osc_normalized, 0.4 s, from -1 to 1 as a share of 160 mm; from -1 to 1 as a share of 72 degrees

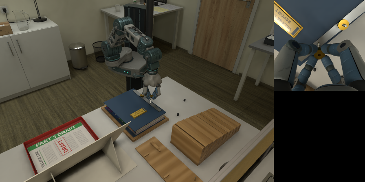R 412 429 877, -1 0 -100, -94 33 1, 19, tips 0 -18 156, 19 0 157, 0 20 157, -19 0 157. Base. Camera 1258 832 1597, -69 -41 -59, -51 86 -1

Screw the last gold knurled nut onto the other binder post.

[0.009, -0.012, -0.055, 0.000, 0.000, 0.000, 0.95, 0.000, -0.011, 0.006, 0.001, 0.006, 0.002, -0.006, 0.001, 0.001, -0.001, 0.006, 0.002, 0.000, 0.000, 0.000]
